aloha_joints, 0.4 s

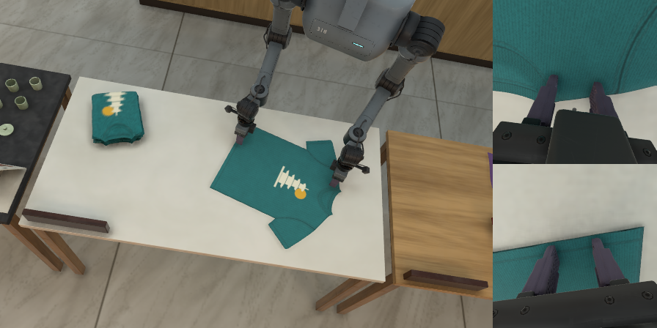R joints -22 0 -7 104 17 -82 -99, 295 -222 15, 0 0 -100, -100 1 0, 46. L joints -21 1 -9 104 19 -82 -100, 299 216 15, 0 0 -100, -100 0 0, 46. Torso joints 665. Base. Camera 1258 23 1555, -48 -10 -87, -40 91 12
[-0.363, 0.019, -0.159, 1.806, 0.326, -1.435, -1.742, 0.48, -0.379, 0.005, -0.124, 1.819, 0.290, -1.434, -1.733, 0.49, 0.665, 0.000, 0.000, 0.000]

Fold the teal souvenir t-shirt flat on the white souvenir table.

[-0.362, 0.016, -0.156, 1.801, 0.324, -1.430, -1.743, 0.41, -0.382, 0.003, -0.122, 1.813, 0.289, -1.425, -1.734, 0.41, 0.665, 0.000, 0.000, 0.000]
